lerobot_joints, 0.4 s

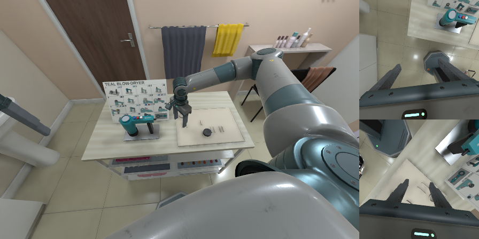R joints 86 44 -107 114 -101 73 -33, 535 -216 982, 1 0 -100, 96 27 1, 71. L joints -26 130 33 123 121 -71 49, 463 329 1275, 0 0 -100, 0 -100 0, 128. Torso joints 860. Base. Head -24 52. Camera 124 -30 1578, 56 -25 -79, -40 -91 0
{"right_j1.pos": 86.4, "right_j2.pos": 43.6, "right_j3.pos": -107.0, "right_j4.pos": 113.8, "right_j5.pos": -101.2, "right_j6.pos": 73.2, "right_j7.pos": -33.1, "right_grip.pos": 55, "left_j1.pos": -26.0, "left_j2.pos": 130.4, "left_j3.pos": 33.0, "left_j4.pos": 123.2, "left_j5.pos": 121.1, "left_j6.pos": -71.5, "left_j7.pos": 48.6, "left_grip.pos": 100, "t1.pos": 860.3, "forward.pos": 0.0, "left.pos": 0.0, "turn_left.pos": 0.0, "pan.pos": -23.8, "tilt.pos": 51.9}

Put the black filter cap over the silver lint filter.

{"right_j1.pos": 82.6, "right_j2.pos": 56.4, "right_j3.pos": -112.2, "right_j4.pos": 117.0, "right_j5.pos": -108.0, "right_j6.pos": 66.9, "right_j7.pos": -51.8, "right_grip.pos": 55, "left_j1.pos": -26.5, "left_j2.pos": 130.4, "left_j3.pos": 32.7, "left_j4.pos": 123.5, "left_j5.pos": 120.5, "left_j6.pos": -70.9, "left_j7.pos": 49.0, "left_grip.pos": 100, "t1.pos": 865.5, "forward.pos": 0.0, "left.pos": 0.1, "turn_left.pos": 0.0, "pan.pos": -23.8, "tilt.pos": 51.9}
